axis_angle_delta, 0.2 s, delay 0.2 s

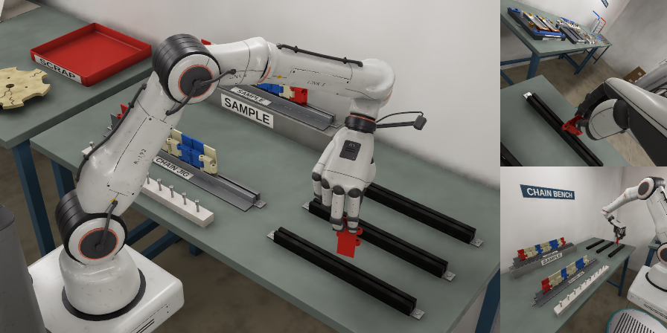R 471 -321 151, -5 -1 -100, -97 -25 5, 0, tips 21 56 176, 34 77 177, 8 77 178, -14 60 80, -31 59 73. Base. Camera -471 -874 1097, 60 53 -60, 65 -76 -2

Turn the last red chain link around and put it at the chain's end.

position: 1.0 7.1 -0.1; rotation: -0.01 0.02 1.00 29.0; gripper: 0.0; thumb: 0.1 1.1 -0.3; index: -0.1 -0.5 -0.2; middle: 0.0 -0.5 -0.2; ring: 0.0 0.2 -0.1; little: 0.1 0.0 0.0
base: 0.0 0.0 0.0
